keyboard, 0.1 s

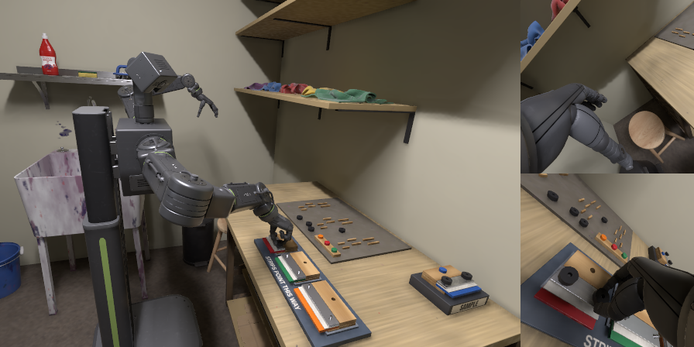R 97 502 812, 1 100 0, 97 -1 23, 11, tips 12 22 105, 14 54 106, 6 37 59, -8 34 53, -18 33 47. L -277 187 1529, 0 100 0, -92 0 -40, 81, tips 13 10 103, 18 -89 104, 3 -90 105, -11 -90 102, -24 -88 86. Base. Camera 559, 2 31 95, 100 -6 0

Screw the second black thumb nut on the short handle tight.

R> z4 thumb 1 -3 1 index 0 3 0
